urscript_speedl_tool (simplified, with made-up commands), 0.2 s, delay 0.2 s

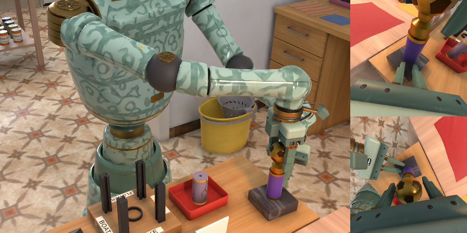R 272 655 883, 0 100 -1, 24 -1 -97, 70. L 289 766 919, -37 59 -72, -89 0 45, 20. Base. Camera 816, 1 52 85, 100 -1 0

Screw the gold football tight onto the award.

right: speedl(in_tool([0.001, -0.002, -0.002, -0.02, 0.02, -2.08]), a=5)
right: rq_move(93)
left: speedl(in_tool([0.000, 0.000, 0.000, 0.00, 0.00, 0.00]), a=5)
left: rq_move(208)
set_base([0.000, 0.000, 0.00])
